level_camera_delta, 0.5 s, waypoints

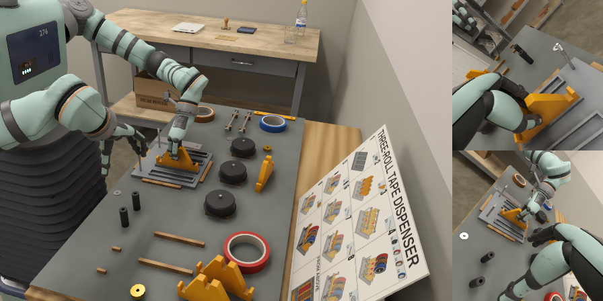R -197 431 610, 0 100 0, 54 0 84, 81, tips 13 -10 103, 18 89 104, 3 90 105. L -112 545 818, -1 100 3, 23 -3 97, 9, tips 13 -26 105, 20 -48 106, 5 -49 105. Base. Camera 621, 3 54 84, 100 -5 0

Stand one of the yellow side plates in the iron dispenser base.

R500500500500500500500t500500500i500500500m500500500 L500501500500500500503t500501500i500498500m500498500 B500500500
